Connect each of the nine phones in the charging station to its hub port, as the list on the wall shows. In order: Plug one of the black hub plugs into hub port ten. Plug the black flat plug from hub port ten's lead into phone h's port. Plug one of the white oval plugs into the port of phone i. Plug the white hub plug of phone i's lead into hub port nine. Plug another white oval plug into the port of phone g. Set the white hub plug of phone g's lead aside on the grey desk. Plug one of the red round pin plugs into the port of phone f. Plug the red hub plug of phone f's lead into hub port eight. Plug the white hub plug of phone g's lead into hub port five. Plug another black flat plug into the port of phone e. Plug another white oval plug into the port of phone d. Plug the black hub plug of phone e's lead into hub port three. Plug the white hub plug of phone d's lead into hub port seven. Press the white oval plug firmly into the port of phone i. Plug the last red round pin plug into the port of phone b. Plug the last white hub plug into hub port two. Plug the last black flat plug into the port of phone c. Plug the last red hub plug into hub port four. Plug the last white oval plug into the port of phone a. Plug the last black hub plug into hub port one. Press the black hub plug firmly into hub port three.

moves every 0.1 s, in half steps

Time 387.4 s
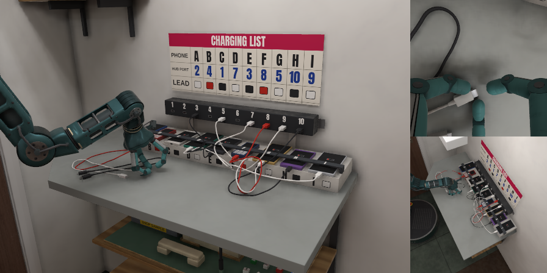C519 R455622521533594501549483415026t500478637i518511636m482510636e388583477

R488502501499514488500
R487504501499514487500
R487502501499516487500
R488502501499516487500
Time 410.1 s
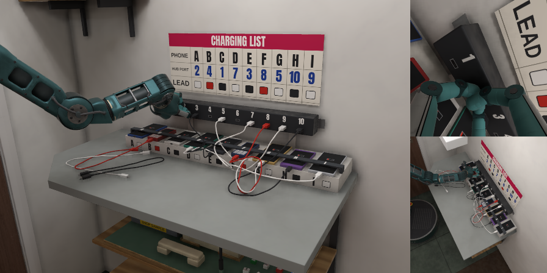C519 R478588578547537580582448476001t500493638i492496625m492505638e410564493

R503502503t500511491i499500503m513493488
R500502496t500503494i507504507m506496492
R497498486t500493499i517510511m496502498
R489492475t500487501i522513512m490506500
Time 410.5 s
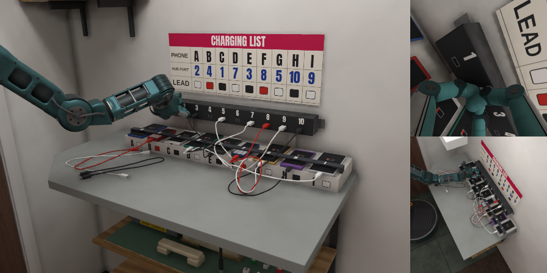C519 R478588577547537580582448476002t500490637i494497624m491505636e410565493

R480482465i521512512
R476474461t500494500i518510509
R478470466t500498499
R488480482
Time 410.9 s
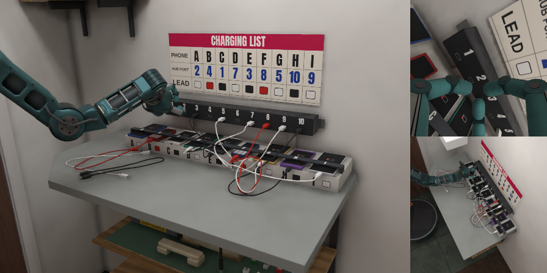C519 R473582569547537580582448476021t500481637i515509636m483510637e406570488

Rt500500499
hold
hold
R477498498495502507500t500497500i503502500m497502500
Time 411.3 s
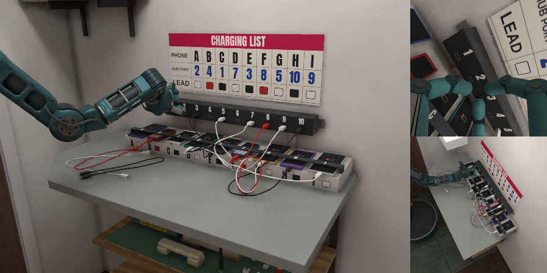C519 R473582569547537580582448476022t500481637i516510636m483510637e406570488

R450496495490504513500t500491500i508505500m492504500
R423498492485506520500t500486502i512507502m488507502
R401502492483508523500t500485507i515509510m485509509
R388512490480508526500t500482515i516509515m487507513
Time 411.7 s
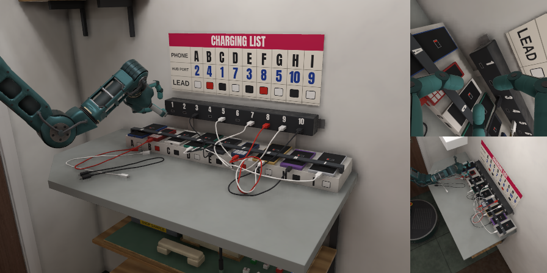C519 R455583567544553572588459477053t500465641i530517642m470517642e398575488

R387522490478510530500i512507513
R384532491480510531500m493504507
R384538491481510529500
R387540490481510529500
